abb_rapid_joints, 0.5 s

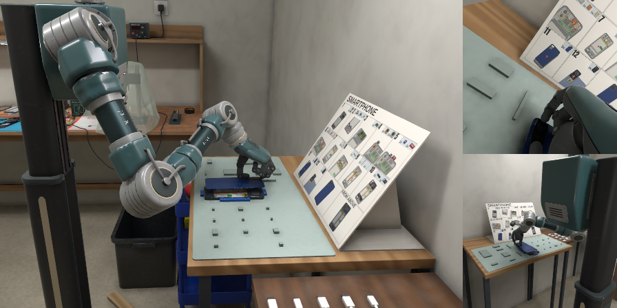R joints 26 24 -55 115 6 -87 60, 469 4 875, 0 6 -100, 100 -1 0, 18, tips 17 24 107, 17 69 108, 6 45 62, -10 43 56, -22 42 51. Torso joints 766. Base. Camera 308 -979 1306, 9 94 -33, 100 -8 2
MoveAbsJ [26.3,24.3,-55.0,115.0,5.5,-86.7,60.4], vmax, fine, tool0;
g_MoveTo 18.1;
Set_thumb [16.9,23.7,106.9];
Set_index [17.0,68.5,107.9];
Set_middle [6.4,45.2,62.4];
Set_ring [-10.3,42.9,56.2];
Set_little [-21.9,41.6,51.2];
Set_torso [766.0];
Set_base [0.0,0.0,0.0];

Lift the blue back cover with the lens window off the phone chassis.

MoveAbsJ [32.3,6.8,-60.9,99.0,0.1,-88.8,64.0], vmax, fine, tool0;
g_MoveTo 3.0;
Set_thumb [16.9,29.9,104.3];
Set_index [18.1,59.7,104.5];
Set_middle [6.5,44.4,63.1];
Set_ring [-10.4,43.2,56.1];
Set_little [-21.4,41.0,51.4];
Set_torso [765.1];
